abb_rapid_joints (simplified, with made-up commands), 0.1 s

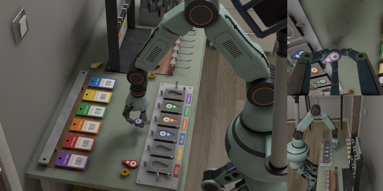R joints -3 25 117 -1 29 51, 410 20 855, 1 0 -100, 66 -75 0, 32, tips 0 -24 146, 20 12 147, -22 12 147. Torso joints 255. Base. Camera 163 1198 2121, 14 -72 -68, -98 -18 0
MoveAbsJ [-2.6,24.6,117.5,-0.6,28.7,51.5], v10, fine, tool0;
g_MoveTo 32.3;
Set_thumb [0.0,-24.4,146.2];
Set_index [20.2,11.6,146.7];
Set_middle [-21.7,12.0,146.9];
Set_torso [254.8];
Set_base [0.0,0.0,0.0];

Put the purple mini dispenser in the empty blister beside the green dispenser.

MoveAbsJ [3.0,21.1,121.3,1.0,28.6,47.0], v300, fine, tool0;
g_MoveTo 17.5;
Set_thumb [0.0,-22.5,145.7];
Set_index [16.8,9.5,145.2];
Set_middle [-18.6,11.0,145.7];
